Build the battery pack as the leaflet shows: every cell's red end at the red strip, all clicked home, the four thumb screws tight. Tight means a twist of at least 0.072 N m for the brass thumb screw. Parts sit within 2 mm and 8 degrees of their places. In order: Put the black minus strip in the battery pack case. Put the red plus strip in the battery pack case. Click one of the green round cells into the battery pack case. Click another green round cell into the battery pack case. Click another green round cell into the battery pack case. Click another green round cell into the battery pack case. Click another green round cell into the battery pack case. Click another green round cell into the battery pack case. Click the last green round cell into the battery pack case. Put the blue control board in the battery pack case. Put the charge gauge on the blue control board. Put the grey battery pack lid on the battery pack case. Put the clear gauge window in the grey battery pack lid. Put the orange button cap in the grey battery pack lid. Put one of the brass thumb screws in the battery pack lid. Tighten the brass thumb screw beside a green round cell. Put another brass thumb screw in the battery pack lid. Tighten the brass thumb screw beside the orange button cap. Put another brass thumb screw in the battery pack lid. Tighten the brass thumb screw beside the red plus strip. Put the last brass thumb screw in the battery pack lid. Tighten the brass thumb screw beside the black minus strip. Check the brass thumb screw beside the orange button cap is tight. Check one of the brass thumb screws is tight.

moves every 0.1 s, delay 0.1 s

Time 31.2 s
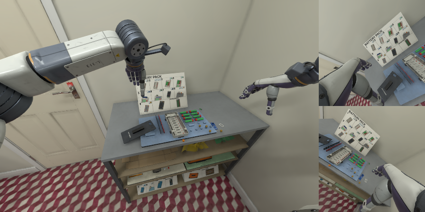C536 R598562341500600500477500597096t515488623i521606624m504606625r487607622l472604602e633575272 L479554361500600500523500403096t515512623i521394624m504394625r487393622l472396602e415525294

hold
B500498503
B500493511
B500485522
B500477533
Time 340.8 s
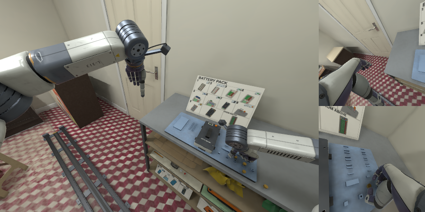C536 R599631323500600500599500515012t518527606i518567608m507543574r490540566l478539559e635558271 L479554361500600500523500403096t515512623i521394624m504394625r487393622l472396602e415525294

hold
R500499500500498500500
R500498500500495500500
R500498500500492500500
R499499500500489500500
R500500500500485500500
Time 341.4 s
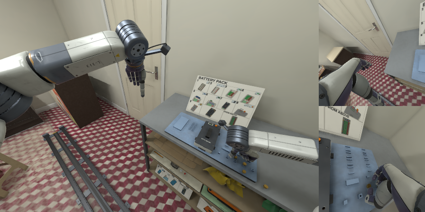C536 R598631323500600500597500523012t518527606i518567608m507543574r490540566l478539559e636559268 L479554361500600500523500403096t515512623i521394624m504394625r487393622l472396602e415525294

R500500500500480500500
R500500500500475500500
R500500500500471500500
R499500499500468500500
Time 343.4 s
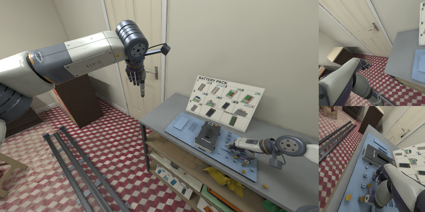C536 R598631323501600500428500569012t518527606i518567608m507543574r490540566l478539559e638552237 L479554361500600500523500403096t515512623i521394624m504394625r487393622l472396602e415525294

R499500501500463500500
R500500500500464500500
R499500500500465500500
R500500500500467500500
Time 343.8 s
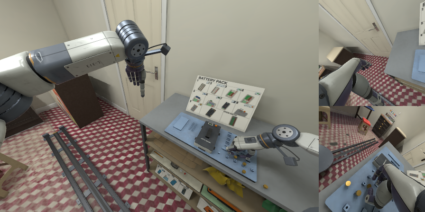C536 R598631323500600501404500527012t518527606i518567608m507543574r490540566l478539559e639555247 L479555361500600500523500403096t515512623i521394624m504394625r487393622l472396602e415525294

R500500501500472500500
R500500501500478500500
R500501500499485500500
R500501500499490499500
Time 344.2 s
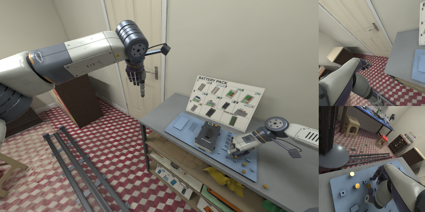C536 R597631324499600501400499492012t518527606i518567608m507543574r490540566l478539559e638556255 L479555361500600500523500403096t515512623i521394624m504394625r487393622l472396602e415525294

R500501500500495499500
hold
R500501499500499500500
hold
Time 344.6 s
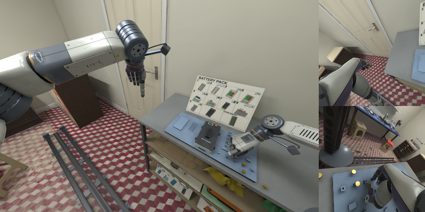C536 R597631324500600501401500485012t518527606i518567608m507543574r490540566l478539559e638556256 L479555361500600500523500403096t515512623i521394624m504394625r487393622l472396602e415525294

R500501500
hold
hold
R500499500500501500500
R500499500500502500500
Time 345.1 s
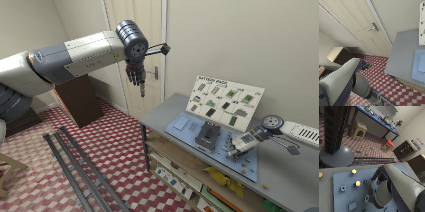C536 R597631323500600500401500485012t518527606i518567608m507543574r490540566l478539559e638556257 L479555361500600500523500403096t515512623i521394624m504394625r487393622l472396602e415525294

R500498500500505500500
R500499500500508500500
R500499500500512500500
R500500500500516500500
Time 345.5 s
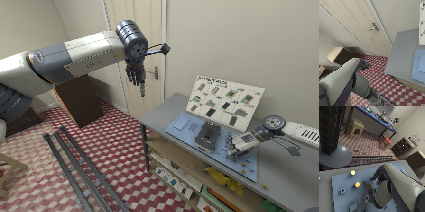C536 R597631324500600500400500495012t518527606i518567608m507543574r490540566l478539559e638556254 L479555361500600500523500403096t515512623i521394624m504394625r487393622l472396602e415525294

R500500500500520500500
R501500499500524500500
R501500499500529500500
R500499500500533500500e500496472
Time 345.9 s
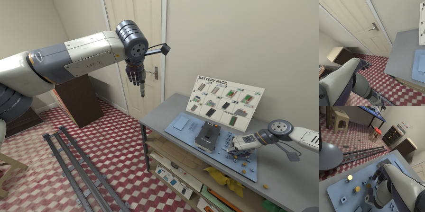C536 R598631323500600500404500526012t518527606i518567608m507543574r490540566l478539559e639554247 L479555361500600500523500403096t515512623i521394624m504394625r487393622l472396602e415525294

R500499500501534500500
R500500500501535500500
R501501499500536500500
R501500500500536500500
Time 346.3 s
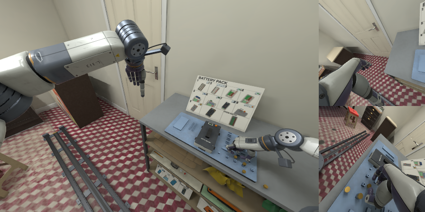C536 R598631323501600500426501567012t518527606i518567608m507543574r490540566l478539559e638550238 L479554361500600500523500403096t515512623i521394624m504394625r487393622l472396602e415525294

R500499500500533500500
R499499500501530500500e498486492
R499500499500529500500e499500491
R500500500500529500500
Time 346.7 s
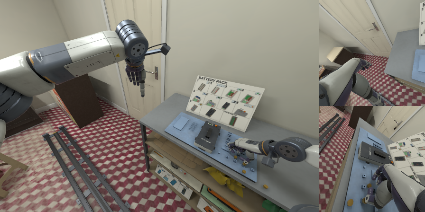C536 R598631323500600500460501592012t518527606i518567608m507543574r490540566l478539559e637545234 L479554361500600500523500403096t515512623i521394624m504394625r487393622l472396602e415525294

R501500500500530500500
R501500501500533500500
R501500501501535500500e502523498
R501499501501536500500
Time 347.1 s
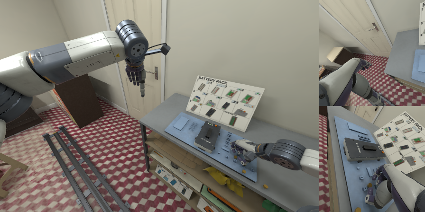C536 R598631323500600499502501600012t518527606i518567608m507543574r490540566l478539559e638552232 L479554361500600500523500403096t515512623i521394624m504394625r487393622l472396602e415525294

R501500501501536500500
R500500501500536499500
R500500501500536499500
R500500500499536500500
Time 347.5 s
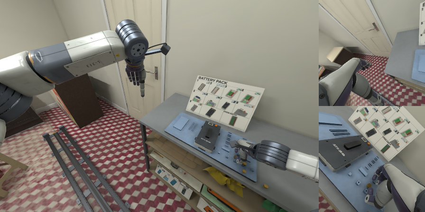C536 R598630323500600501548499588012t518527606i518567608m507543574r490540566l478539559e639557241 L479554361500600500523500403096t515512623i521394624m504394625r487393622l472396602e415525294

R501501500499536500500
R500501499499536500500
R500501500499536500500
R500501500499534500500
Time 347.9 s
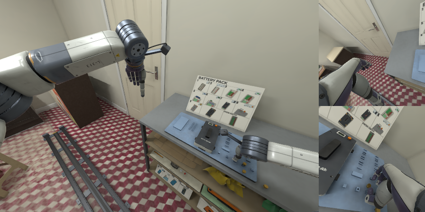C536 R598630323500600501583500555012t518527606i518567608m507543574r490540566l478539559e638558257 L479554361500600500523500403096t515512623i521394624m504394625r487393622l472396602e415525294

R500501500499531500500
R500501500499526500500
R500500500499520500500
R500500500499513500500
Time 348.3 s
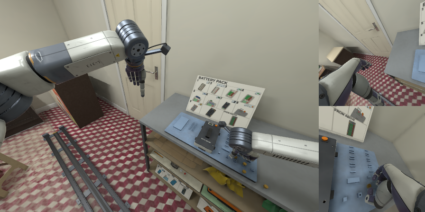C536 R598630323500600501598500522012t518527606i518567608m507543574r490540566l478539559e636559268 L479554361500600500523500403096t515512623i521394624m504394625r487393622l472396602e415525294

R500501499499508500500
R500502499
hold
R500501500
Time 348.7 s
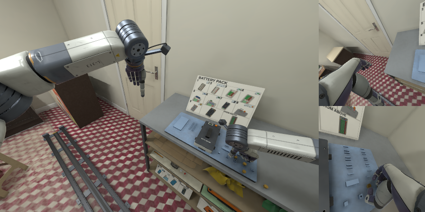C536 R598631323500600500599500515012t518527606i518567608m507543574r490540566l478539559e635559270 L479554361500600500523500403096t515512623i521394624m504394625r487393622l472396602e415525294

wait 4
R500501500
R500503499
R500506498
R500509497
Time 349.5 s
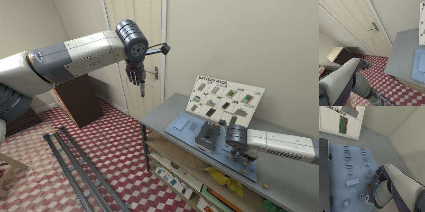C536 R598632323500600500599500515012t518527606i518567608m507543574r490540566l478539559e635559271 L479554361500600500523500403096t515512623i521394624m504394625r487393622l472396602e415525294

R500510498
R500509499
hold
R500502500
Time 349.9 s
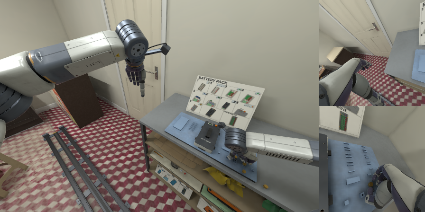C536 R598635322500600500599500515012t518527606i518567608m507543574r490540566l478539559e635559271 L479554361500600500523500403096t515512623i521394624m504394625r487393622l472396602e415525294

R500501500
hold
hold
hold
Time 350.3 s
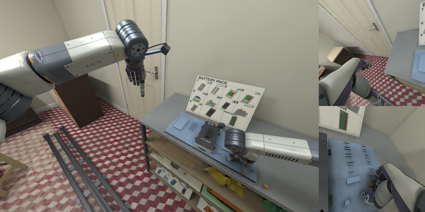C536 R598636322500600500599500515012t518527606i518566608m507543574r490540566l478539559e635559271 L479554361500600500523500403096t515512623i521394624m504394625r487393622l472396602e415525294

Rt500505500i500495500
hold
Ri500495500
Ri501495500
Rt500501500i501495500
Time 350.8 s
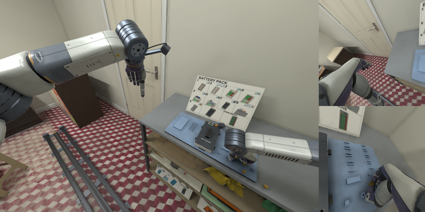C536 R598636322500600500599500515004t518532606i518560608m507543574r490540566l478539559e635559271 L479554361500600500523500403096t515512623i521394624m504394625r487393622l472396602e415525294

Rt500502500i501495500
Rt500499500i500499500
Rt500502498i500498498m500500499r500500499l501500499
Rt500504497i500496497m500500497r500500497l501500497
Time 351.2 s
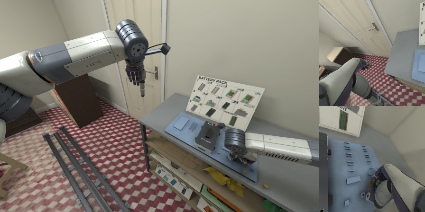C536 R598636322500600500599500515003t518533606i518558608m507543573r490540565l479539559e635559271 L479554361500600500523500403096t515512623i521394624m504394625r487393622l472396602e415525294

hold
Rt501505499i501495498m500500497r500500497l501500497
Ri501494498m500500497r500500497l501501498
Rm500500497r500500497l501501498
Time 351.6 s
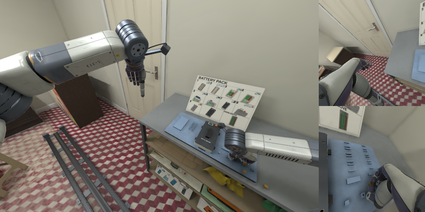C536 R598636322500600500599500515002t518534606i518558608m507544570r490540562l479539555e635559271 L479554361500600500523500403096t515512623i521394624m504394625r487393622l472396602e415525294

Rt500505498i501493497m500500497r500500497l500500498
Rt500506497m500500497r500500497l500500498
Rm500500497l500500498
Rm500500497r499501498l500501498
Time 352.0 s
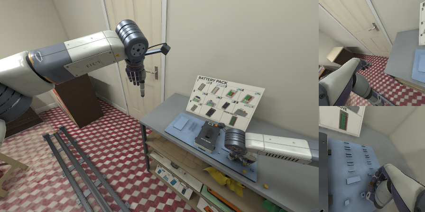C536 R598636322500600500599500515001t518534606i518557608m507544566r491540559l479540553e635559271 L479554361500600500523500403096t515512623i521394624m504394625r487393622l472396602e415525294

hold
R500499500m500501498l500501499
R500498500r500501499l500501499
R500495500
R500491500
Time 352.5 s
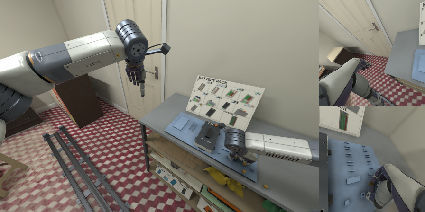C536 R598635322500600500599500515002t518534606i518557608m507545563r490541557l478541551e635559271 L479554361500600500523500403096t515512623i521394624m504394625r487393622l472396602e415525294

R500487500r500502499
R500483500
R500479500500499499500
R499476501500497499500
